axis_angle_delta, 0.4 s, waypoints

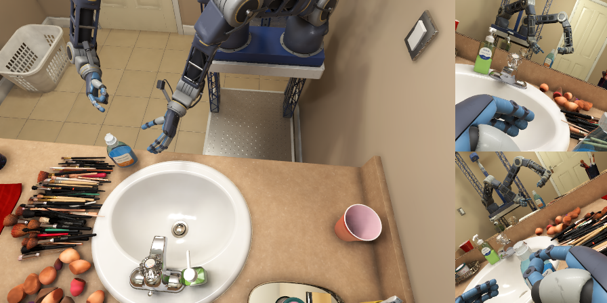R 535 -480 169, 29 94 -18, 94 -31 -12, 0, tips 27 65 79, 25 92 102, 5 33 54, -9 32 49. L 636 -358 112, 43 -84 -34, -89 -46 0, 75, tips 13 4 104, 18 -83 106, 3 -83 105, -10 -83 102. Camera 1031 -73 778, -48 -4 -87, -9 100 0

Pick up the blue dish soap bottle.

right position: 0.0 -0.3 -0.7; rotation: 0.93 -0.29 -0.22 3.2; thumb: 0.1 0.1 0.0; index: 0.0 0.1 0.0; middle: 0.0 0.0 0.0; ring: 0.0 0.0 0.0
left position: 0.9 -1.8 -1.6; rotation: 0.61 -0.35 -0.71 0.2; gripper: 7.5; thumb: 0.0 0.0 0.0; index: 0.0 0.0 0.0; middle: 0.0 0.0 0.0; ring: 0.0 -0.1 0.0
